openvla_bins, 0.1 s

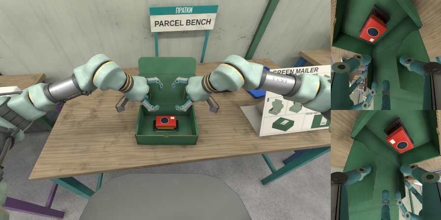R 62 -52 589, -49 19 85, -85 8 -51, 70, tips 0 -44 147, 37 21 147, -37 21 147. L -47 -52 589, 50 20 84, -85 -10 52, 68, tips 0 41 146, 37 -21 147, -37 -21 146. Base. Head 0 48. Camera 589, 0 -67 -75

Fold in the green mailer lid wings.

134 133 124 126 130 128 83 128 131 128 125 126 128 130 126 128 122 133 124 126 126 127 123 128 129 129 128 128 128 128 128 128 128 128 128 128 128
